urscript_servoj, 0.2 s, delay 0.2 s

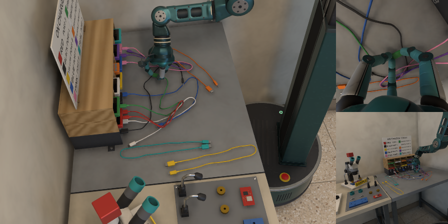R joints -7 16 70 35 -85 73, 483 106 33, 18 -4 -98, 30 -95 10, 19, tips 0 -9 152, 27 15 153, -11 7 153. Torso joints 766. Base. Camera 245 1081 1058, 13 -61 -78, -99 -14 -6
servoj([-0.1286, 0.2788, 1.2137, 0.6192, -1.4878, 1.2803])
rq_move(223)
set_thumb([0.000, -0.009, 0.152])
set_index([0.027, 0.015, 0.153])
set_middle([-0.011, 0.007, 0.153])
set_torso([0.766])
set_base([0.000, 0.000, 0.0000])

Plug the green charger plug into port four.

servoj([-0.1285, 0.2882, 1.1518, 0.6225, -1.4447, 1.2492])
rq_move(226)
set_thumb([0.000, -0.008, 0.152])
set_index([0.027, 0.016, 0.153])
set_middle([-0.010, 0.006, 0.153])
set_base([0.000, 0.000, -0.0001])
